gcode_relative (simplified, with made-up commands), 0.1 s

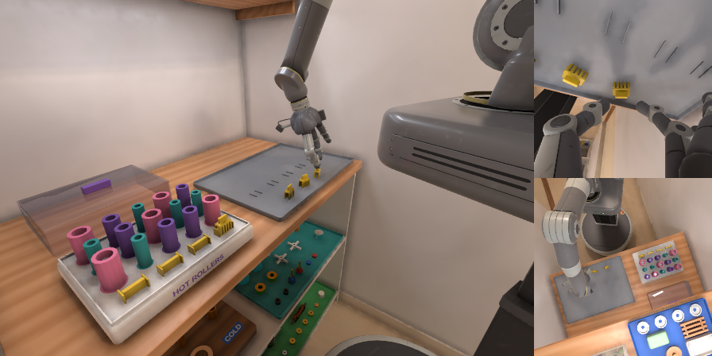R 541 -57 74, -22 -27 -94, 69 -72 5, 44, tips 0 -35 176, 30 124 157, 0 33 178, -30 125 157. Base. Camera -97 494 392, 79 -44 -43, -49 -87 -2

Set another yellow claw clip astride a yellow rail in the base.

G91 G1 X-0.4 Y0.3 Z-6.5 A-0.2 B0.0 C-0.5 S35.8
M100 (thumb) 0.0 2.1 0.0
M100 (middle) 0.0 -2.5 0.0
